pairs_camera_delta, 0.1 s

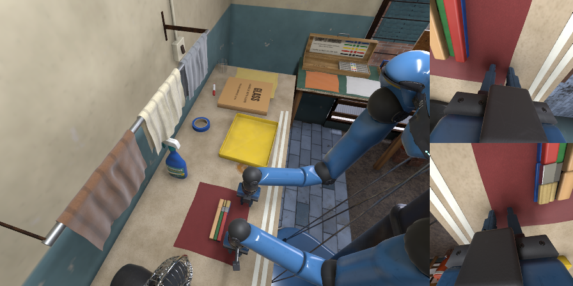R 148 278 1067, 1 66 75, -96 -21 19, 27. L 83 440 925, 1 66 75, 96 21 -20, 27. Base. Camera 1845, -1 -66 -75

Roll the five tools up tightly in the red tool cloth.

R: position x=+0 y=+4 z=+4 rotation rx=+0.2 ry=+0.5 rz=-0.1 | L: position x=-1 y=+3 z=+3 rotation rx=+0.4 ry=-0.3 rz=-0.3 | base forward=+0 left=+0 turn_left=+0.0
